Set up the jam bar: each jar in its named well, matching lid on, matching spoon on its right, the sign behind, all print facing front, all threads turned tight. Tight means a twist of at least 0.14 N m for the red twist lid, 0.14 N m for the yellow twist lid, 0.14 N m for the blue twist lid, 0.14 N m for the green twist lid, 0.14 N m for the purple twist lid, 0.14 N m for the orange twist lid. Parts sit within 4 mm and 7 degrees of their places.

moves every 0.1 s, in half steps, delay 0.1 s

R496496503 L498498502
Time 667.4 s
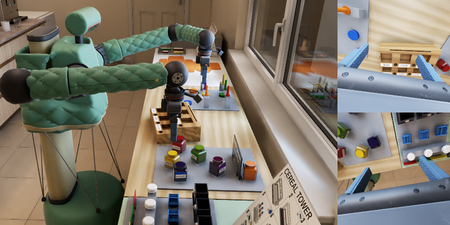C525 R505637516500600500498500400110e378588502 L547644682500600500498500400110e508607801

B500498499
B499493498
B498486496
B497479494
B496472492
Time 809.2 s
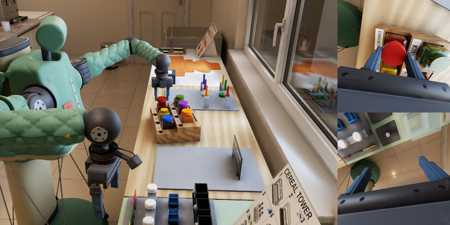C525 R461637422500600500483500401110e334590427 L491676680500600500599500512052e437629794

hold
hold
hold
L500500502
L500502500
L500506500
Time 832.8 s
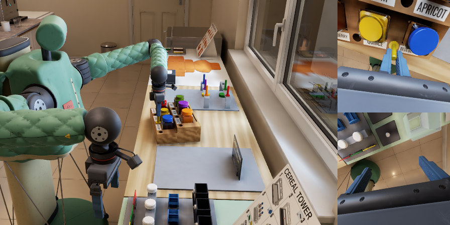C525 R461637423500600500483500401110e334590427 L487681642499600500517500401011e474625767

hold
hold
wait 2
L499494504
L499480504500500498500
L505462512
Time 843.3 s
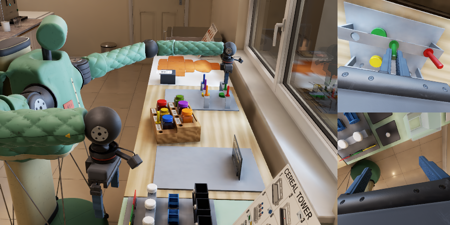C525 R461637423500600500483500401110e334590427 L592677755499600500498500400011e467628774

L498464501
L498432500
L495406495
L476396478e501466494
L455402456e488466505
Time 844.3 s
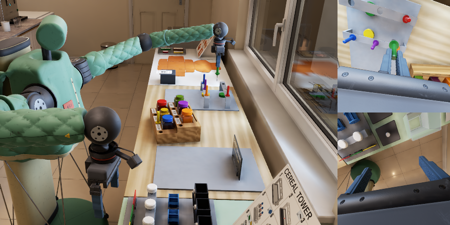C525 R461637423500600500483500401110e334590427 L571644735501600501501501400011e458619780

L405480406500492502500e483500512
L403484405498492501500e486496509
L405484406498492501500
L403486405498492501500
L407490408498492501500
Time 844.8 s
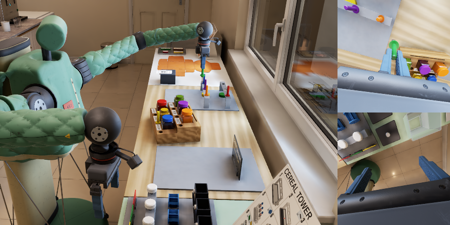C525 R461637423500600500483500401110e334590427 L546639709501600501509501400011e451618785

L407496408500492502500
L405500406500492502500e512490491
L403508405498494501500e515488487
L406518410498494501500e517494488
L415540418e522502485
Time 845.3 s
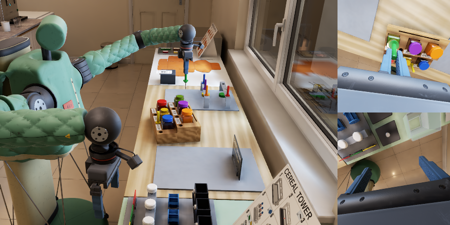C525 R461637422500600500483500401110e334590427 L521639684501600501515501401011e451616785

L425560427e524510485
L451572454e516516492
L478574480
L491560496
L496534499
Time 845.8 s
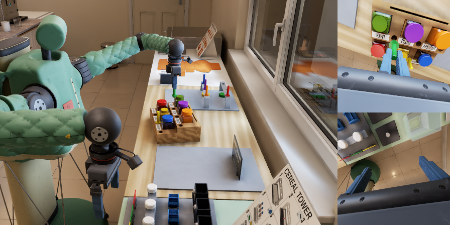C525 R461637423500600500483500401110e334589427 L508656671500600501516501401011e454619783

L498514500
hold
L498498501
hold
hold
hold
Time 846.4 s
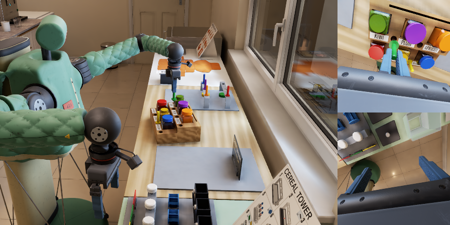C525 R461637422500600500483500401110e334590427 L507659670500600500516500401011e454621783

L499498504
hold
L499498504
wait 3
L498504501
L498510500
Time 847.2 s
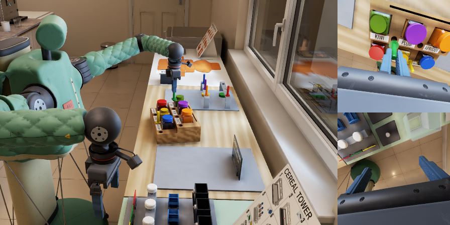C525 R461637423500600500483500401110e334590427 L508659671500600500516500401011e454621784

L498522501
L498532501
L498538501
L498540501
L497536503
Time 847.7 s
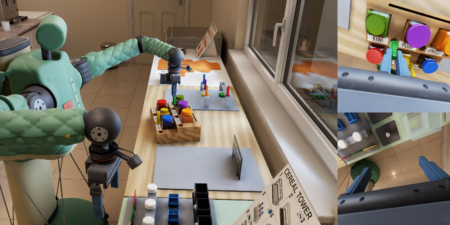C525 R461637423500600500483500401110e334590427 L507666670500600500516500401011e454624784

L499528504e502504499
L498518501
L498510501
hold
hold
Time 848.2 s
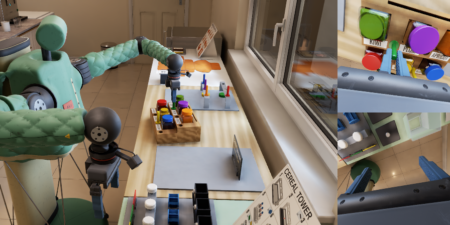C525 R461637422500600500483500401110e334590427 L507673670500600500516500401011e454625784

L500498502
hold
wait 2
L497498503500500500517
hold
hold
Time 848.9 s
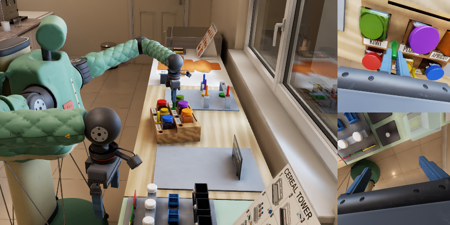C525 R461637423500600500483500401110e334590427 L507673670500600500516500401011e454625784

hold
hold
L500488502
L501476502
L514458511
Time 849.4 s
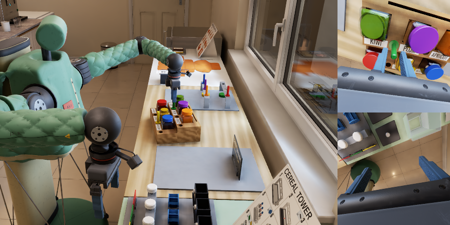C525 R461637423500600500483500401110e334590427 L507672671500600500516500401028e454625784

L531444526
L557448544500502500500
L582458561500504500508
L595474570500504500500e505492495
L598486572500506500500
